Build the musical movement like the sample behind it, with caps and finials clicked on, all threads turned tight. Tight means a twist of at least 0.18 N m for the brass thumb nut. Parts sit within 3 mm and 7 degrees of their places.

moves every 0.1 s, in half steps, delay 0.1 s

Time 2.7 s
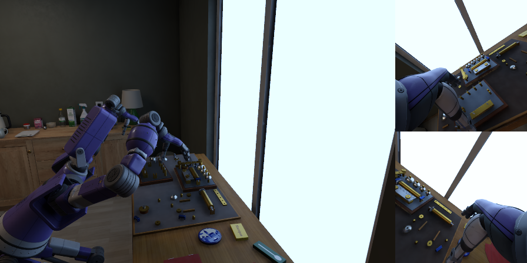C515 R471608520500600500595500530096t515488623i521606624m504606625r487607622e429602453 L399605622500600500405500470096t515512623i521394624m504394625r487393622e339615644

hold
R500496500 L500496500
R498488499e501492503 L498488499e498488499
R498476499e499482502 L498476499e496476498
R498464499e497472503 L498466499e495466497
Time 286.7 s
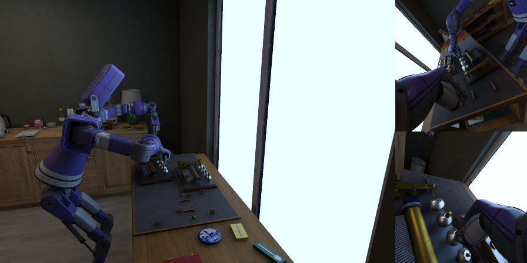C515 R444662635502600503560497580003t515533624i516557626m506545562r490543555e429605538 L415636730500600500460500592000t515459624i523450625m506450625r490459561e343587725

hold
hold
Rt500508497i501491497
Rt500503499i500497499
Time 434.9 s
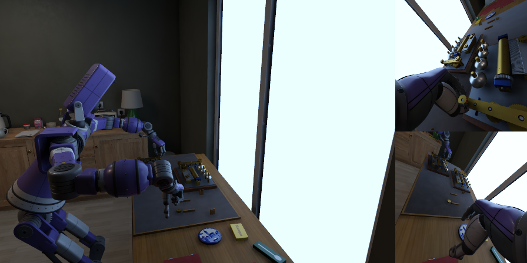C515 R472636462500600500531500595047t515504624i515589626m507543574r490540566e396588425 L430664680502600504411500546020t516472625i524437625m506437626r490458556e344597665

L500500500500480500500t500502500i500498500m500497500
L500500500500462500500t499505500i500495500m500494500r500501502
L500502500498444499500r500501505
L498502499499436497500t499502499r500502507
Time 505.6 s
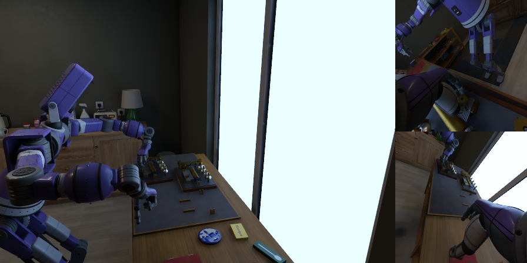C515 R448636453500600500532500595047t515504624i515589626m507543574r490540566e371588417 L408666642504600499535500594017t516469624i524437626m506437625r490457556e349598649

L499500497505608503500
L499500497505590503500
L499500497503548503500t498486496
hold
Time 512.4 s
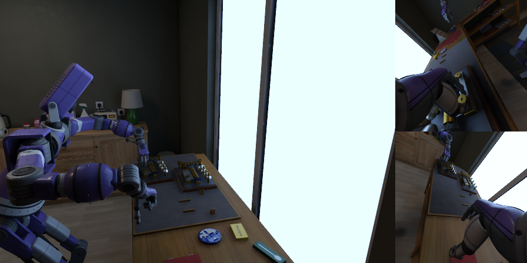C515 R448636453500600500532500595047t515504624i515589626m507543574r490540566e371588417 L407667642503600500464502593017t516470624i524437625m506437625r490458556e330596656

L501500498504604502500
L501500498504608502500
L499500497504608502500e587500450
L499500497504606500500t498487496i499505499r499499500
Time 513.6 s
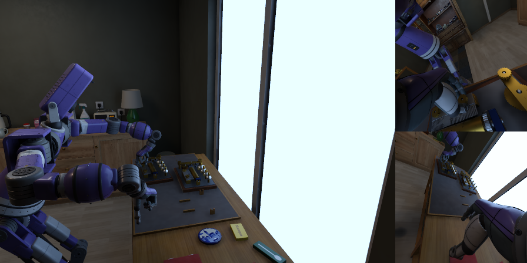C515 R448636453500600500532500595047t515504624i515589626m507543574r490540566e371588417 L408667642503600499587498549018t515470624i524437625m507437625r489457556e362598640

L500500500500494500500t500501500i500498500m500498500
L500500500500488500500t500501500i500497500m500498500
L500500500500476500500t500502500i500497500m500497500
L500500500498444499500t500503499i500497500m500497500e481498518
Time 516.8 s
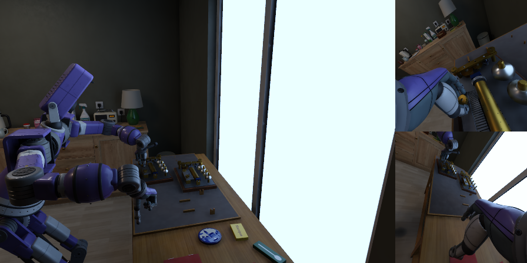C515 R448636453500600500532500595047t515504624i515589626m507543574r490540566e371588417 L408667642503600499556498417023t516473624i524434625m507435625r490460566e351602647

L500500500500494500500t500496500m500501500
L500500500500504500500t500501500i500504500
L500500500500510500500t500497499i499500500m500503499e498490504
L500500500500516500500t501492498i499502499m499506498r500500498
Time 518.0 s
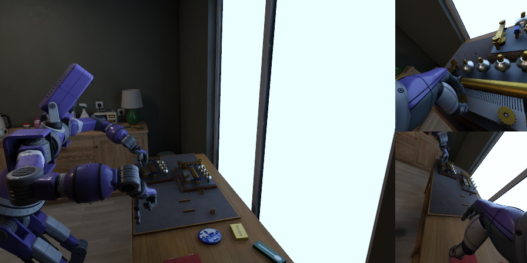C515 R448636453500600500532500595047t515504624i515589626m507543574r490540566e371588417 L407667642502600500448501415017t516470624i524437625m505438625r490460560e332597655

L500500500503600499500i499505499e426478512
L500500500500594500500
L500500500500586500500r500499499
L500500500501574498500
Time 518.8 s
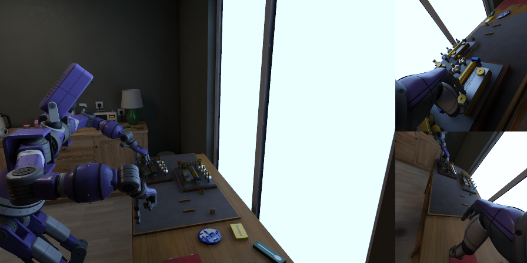C515 R448636453500600500532500595047t515504624i515589626m507543574r490540566e371587417 L407667642502600500402502519017t515470624i524437625m505437625r490457556e315591659

L502500501501560498500
L500500500500560500500
L501500498502576501500
L501500498503594499500t498488496
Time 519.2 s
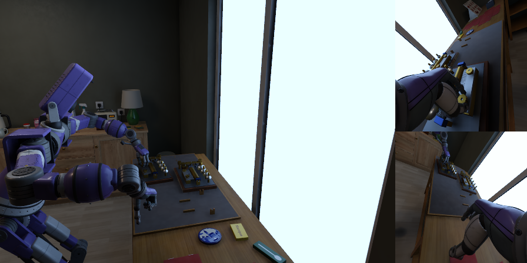C515 R448636453500600500532500595047t515504624i515589626m507543574r490540566e371587417 L407667642502600500421502561017t516469624i524437625m505437625r489457556e319592658

L501500498503600499500
L501500498502606501500
L501500498504608502500
L501500498504608502500e603508457
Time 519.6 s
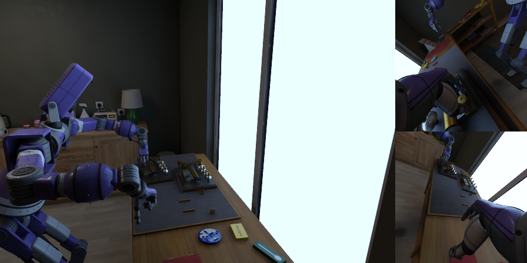C515 R448636453500600500532500595047t515504624i515589626m507543574r490540566e371587417 L407667642503600499484501599017t515470624i524437625m506437625r489457556e335597655

L501500498504606502500
L501500498504606502500
L499500497505608503500e573496452
L499500497506602501500
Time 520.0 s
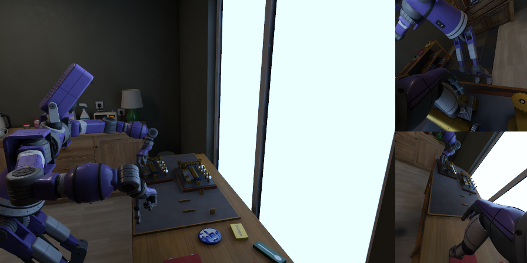C515 R448636453500600500532500595047t515504624i515589626m507543574r490540566e371588417 L408667642504600499559499580017t515470624i524437625m506438625r489457556e355599645

L501498498504572502500t497488497m501507498
L501498498503530503500
hold
hold
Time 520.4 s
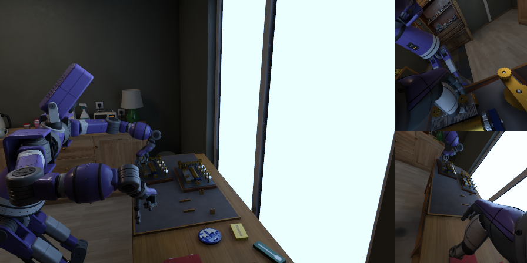C515 R448636453500600500532500595047t515504624i515589626m507543574r490540566e371588417 L408667642503600499587498549018t514470624i524437625m507437626r489457556e362598640

Lt499493498i499503499m500505498
L498500499500498500500t500499500i500501500m500501500
L498500499500496500500t500501500i500499500m500499500
L500500500500494500500t500501500i500498500m500498500
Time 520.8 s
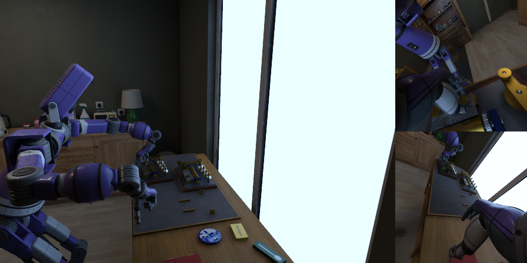C515 R448636453500600500532500595047t515504624i515589626m507543574r490540566e371588417 L408667642503600499587498550019t514471624i524437625m507437626r489457556e362598640

L500500500500488500500t500501500i500497500m500498500
L500500500500476500500t500502500i500497500m500497500
L500502500500444500500t500504500i500496500m500496500
L500502500497412501500t500503500i500498500e458502529
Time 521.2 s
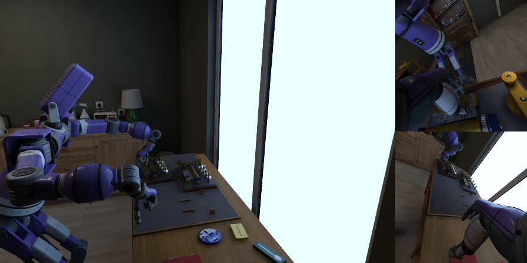C515 R448636453500600500532500595047t515504624i515589626m507543574r490540566e371588417 L408667642503600500578498562024t514473624i524433625m507434626r489457556e361598641

L497500501496396500500m500497499r500502505
L497500501496396500500i500499500r500501505
L497500501496396500500t501500500r501501505e408492548
L500498500498396499500r501501505
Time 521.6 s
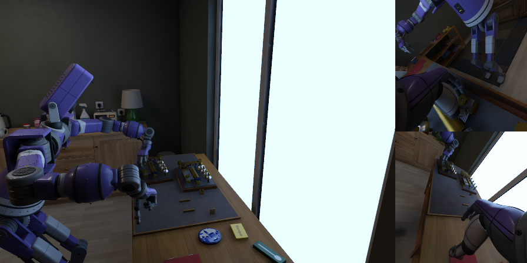C515 R448636453500600500532500595047t515504624i515589626m507543574r490540566e371588417 L407667642502600500513500599030t514475624i524431625m507430625r489459560e348599649

L500498500496394498500r501501505
L500500500496394498500r500501504
L497500501496402498500
L498500499496412498500e435478512
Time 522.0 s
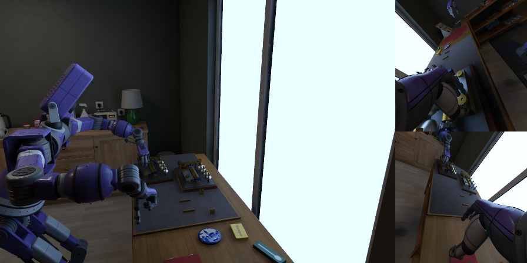C515 R448636453500600500532500595047t515504624i515589626m507543574r490540566e371588417 L408667642502600500439501580030t515475624i524431625m507430625r490460565e328596657

L500500500498420499500m499501500
L501498498498430499500
L499500497496440498500
L499500497496440498500
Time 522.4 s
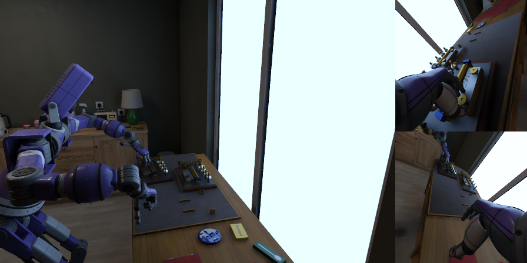C515 R448636453500600500532500595047t515504624i515589626m507543574r490540566e371588417 L407667642502600500406502535030t515475624i524431625m506431625r490460566e317592658

L500500500497440501500
L500500500497438501500
L500500500498434499500
L502498501498424499500
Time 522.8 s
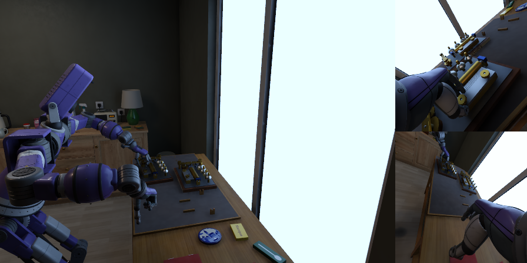C515 R448636453500600500532500595047t515504624i515589626m507543574r490540566e371588417 L407667641502600499401502490029t515475624i524431625m506431625r490460566e314592659

L504500502498410499500
L504500502498402499500
L502500501497398501500e578512488
L500500500497396501500
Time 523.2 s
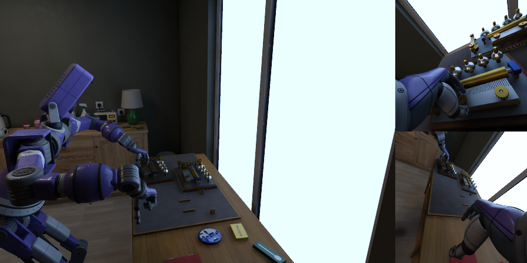C515 R448636453500600500532500595047t515504624i515589626m507543574r490540566e371588417 L408667642503600499429501430029t515475624i524431625m506431625r490460566e322595658

L502498501499392502500
L500502500498394504500
L500502500497392503500e583520463
L498502499497394503500t500495500i500504500m500505500
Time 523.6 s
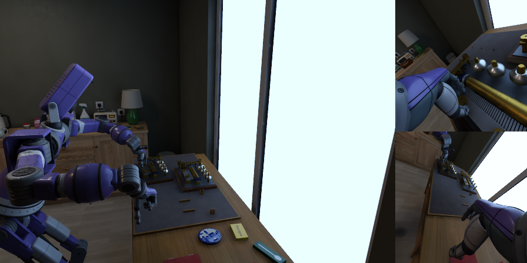C515 R448636453500600500532500595047t515504624i515589626m507543574r490540566e371588417 L408667642504600499501499400029t515475624i524431625m506431625r490460566e340600653

L498500499497396503500
L499502497497420503500i500504500
L501500498499462502500i500505500m500505500
L500500500t500501500m501500500
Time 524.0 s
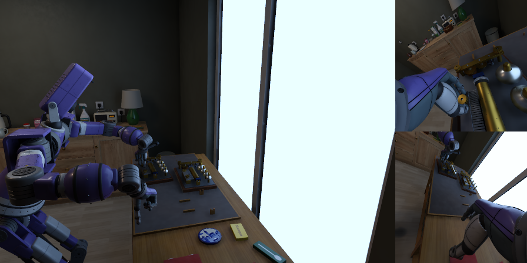C515 R448636453500600500532500595047t515504624i515589626m507543574r490540566e371587417 L408667642503600499562498421022t515472624i524435625m506435625r490460566e353604645

L500500500500504500500t501496499i499501500m500502499
L500500500500510500500t501487496i499504498m500505497r500500498
L500500500500516500500t502481494i498507497m499509496r500500497
L500500500503540499500t501486496i499506498m500507498e483486514
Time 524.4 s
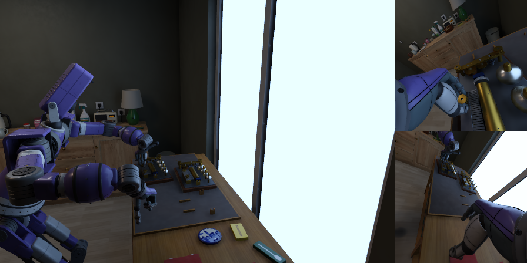C515 R448636453500600500532500595047t515504624i515589626m507543574r490540566e371587417 L408667642502600499559498419019t515470624i524436625m506436625r490460565e353604645

L499500502503574499500t501486496i499506498m500507498r500500497
L499498502503596499500r500500497
L500500500503604499500t501484495i499507498m500508497e430476536
L502500501503606499500t501481494i499508498r500500497
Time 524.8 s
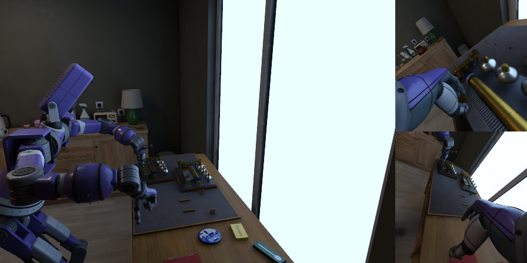C515 R448636453500600500532500595047t515504624i515589626m507543574r490540566e371587417 L407667642503600500506500400018t516470624i524437625m506437625r490460561e345601650

L502498501503606499500t501480493m500509496
L502498501503604499500r500499497
L502500501503608499500
L502500501501600498500r500499498
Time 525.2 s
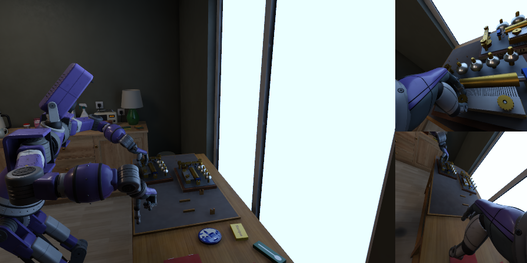C515 R448636453500600500532500595047t515504624i515589626m507543574r490540566e371587417 L407667642502600500432501426017t515469624i524437625m506437625r490459558e327597657

L500500500501596498500e444478507
L501500498501588498500
L503500499501574498500t501481494i498509497r500498499
L503500499501564498500
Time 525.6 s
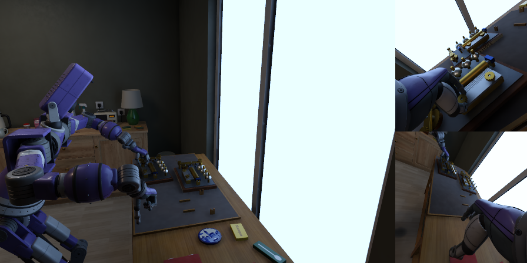C515 R448636453500600500532500595047t515504624i515589626m507543574r490540566e371587417 L407667642502600500401502486017t515469623i524437625m506437625r490459556e315593658

L503500499503560499500
L501500498503560499500
L501500498502560501500
L503500499500560500500
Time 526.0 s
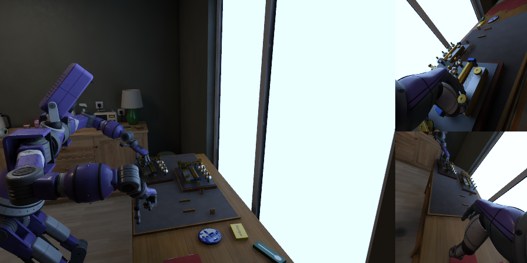C515 R448636453500600500532500595047t515504624i515589626m507543574r490540566e371587417 L407667642502600500405502530017t515469624i524437625m506437625r490457556e315592658

L503500499500562500500
L501500498503576499500
L501500498503596499500
L501500498502606501500
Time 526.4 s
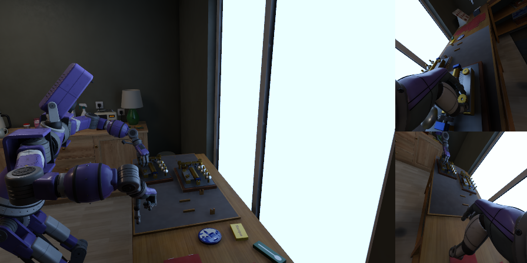C515 R448636453500600500532500595047t515504624i515589626m507543574r490540566e371587417 L407667642503600500433502575017t516469624i524437625m506437625r490457556e322594658

L501500498502606501500t499481493
L499500497503606499500
L499500497504608500500e601508458
L499500497505606503500
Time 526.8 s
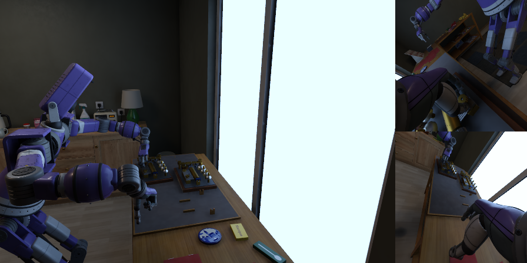C515 R448636453500600500532500595047t515504624i515589626m507543574r490540566e371587417 L408667642504600499506501600017t516469624i524437625m506437625r490457556e341599652

L499500497505606503500e586494452
L499500497504608502500
L498498499505604503500
L498498499505568503500
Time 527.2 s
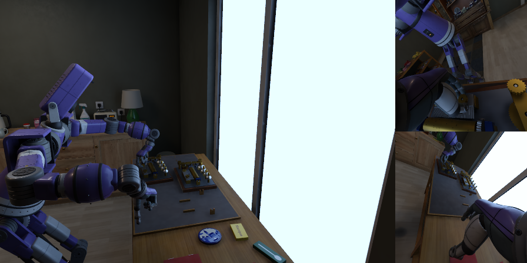C515 R448636453500600500532500595047t515504624i515589626m507543574r490540566e371588417 L408667642504600498575498566017t517470624i524437625m506438624r490457556e358599643

Lt497481493m500507497
hold
hold
Lt497489497i500505499m500504499
Lt500499500i500501500m500501500
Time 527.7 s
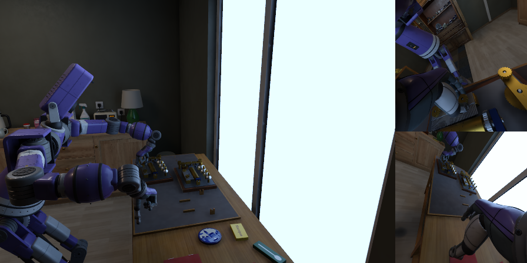C515 R448636453500600500532500595047t515504624i515589626m507543574r490540566e371588417 L408667642503600500587498549017t517470624i524436625m506439624r490457556e362598640

L497500501500498500500t500501500i500499500m500499500
L499500502500494500500t500501500i500498500m500498500
L499500502500488500500t500501500i500497500m500498500
L500500500499476502500t500502500i500497500m500497500e497496503
L501500498497446501500t500503500m500497500
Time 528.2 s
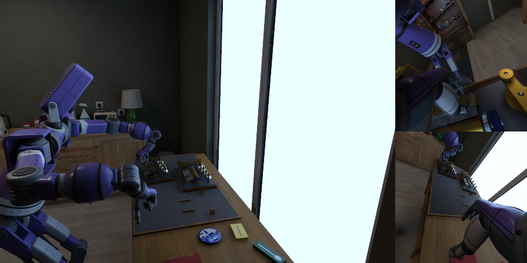C515 R448636453500600500532500595047t515504624i515589626m507543574r490540566e371588417 L408667642503600500584498554022t518472624i524434625m506436625r490457556e361599640

L501500498498414499500t497500500i500502500m500502500r500503510
L498500499498398499500t497500500i500504500m500504500
L499498497496404500500t498500500r500502509e427496543
L501498498496440500500i500504500m500504500
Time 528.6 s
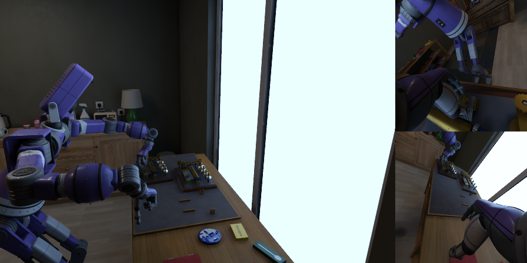C515 R448636453500600500532500595047t515504624i515589626m507543574r490540566e371588417 L408667641503600500543498590023t515474624i524434625m506437625r490460563e353599646

L501500498498478499500i500504500m500504500
Li500504500m500499500
L500500500i500505500
L500500500500502500500t501492499i499502499m500503499
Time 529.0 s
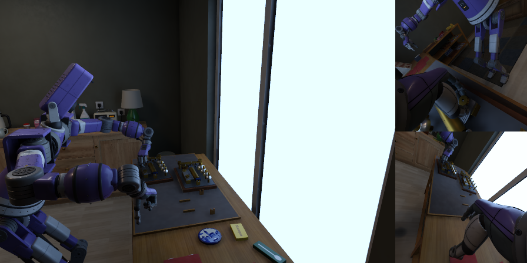C515 R448636453500600500532500595047t515504624i515589626m507543574r490540566e371588417 L408667641503600500517500599021t515475624i524439625m506440625r490460566e347598650

Lt502480495i498507497m500510497r500500497
L500500500500504500500t502479494i498508496m500510496
L500500500500506500500t502483495i499508497m500507497r500500497
L500500500500512500500t502480494i499509497m499508496r500500497
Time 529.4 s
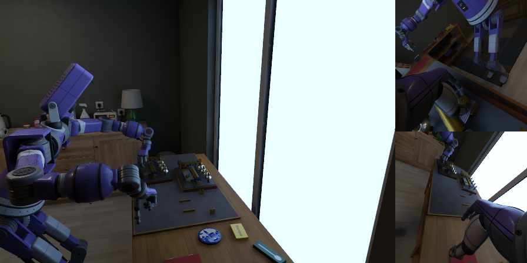C515 R448636453500600500532500595047t515504624i515589626m507543574r490540566e371588417 L408667641503600500518500598018t515473624i523439625m507441625r490460564e347598650

L498500499500520500500t502477492i498511496m499510495r500500497
L500500500500534500500t502476492r500500497
L500500500502546501500t502475492i498513496m500511496r500500497
L500500500503550499500t501472490i498515495m499512495
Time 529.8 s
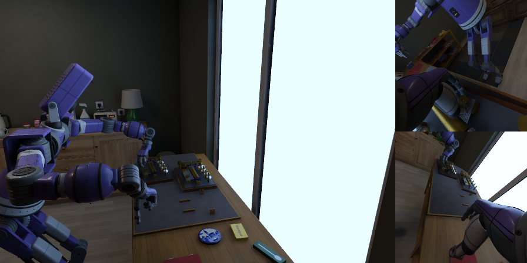C515 R448636453500600500532500595047t515504624i515589626m507543574r490540566e371588417 L408667641503600499534500594017t516472624i523439625m506442624r490460561e351599647

L500500500503550499500t499469488i498517494m499513494r500499497
L500500500502552501500t498468487i497518493m499513493
L500500500502552501500t496468487e529490480
L500500500503552499500t495469487r500499499
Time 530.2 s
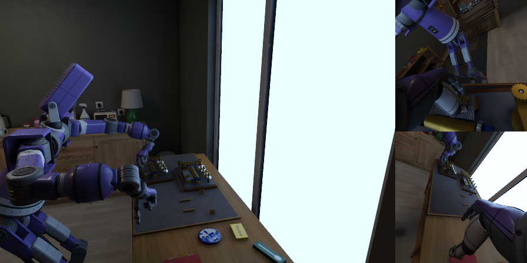C515 R448636453500600500532500595047t515504624i515589626m507543574r490540566e371588417 L408667641503600499567499574015t521471624i525439625m505444624r490459557e359600642

L500500500503548499500t494469487m501511494
L500500500502530501500
Lt492469487r500499499
hold
